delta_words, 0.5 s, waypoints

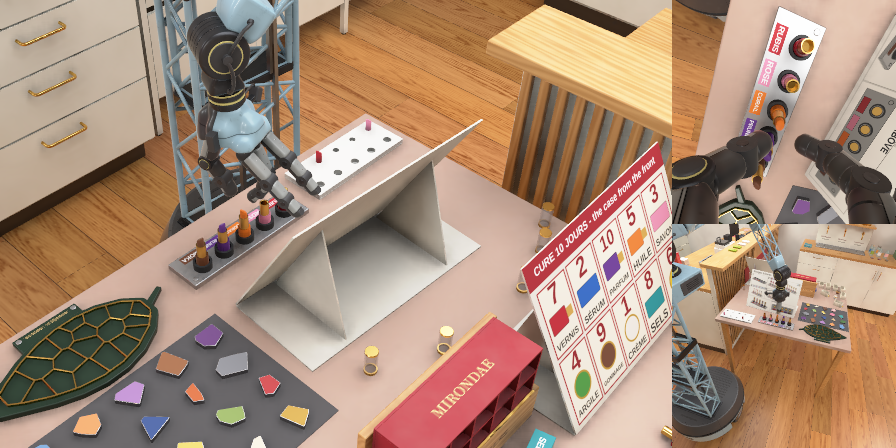R -143 1001 1175, 8 100 -4, 90 -9 -43, 22, tips 0 -24 176, 30 124 157, 0 21 178, -30 123 158. Base. Camera 1982, 1 68 74, 100 -2 0

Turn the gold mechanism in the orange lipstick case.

R left 1 down 27 cw 19 open 1t500500500i500500500m500499500r500502499 B500500500
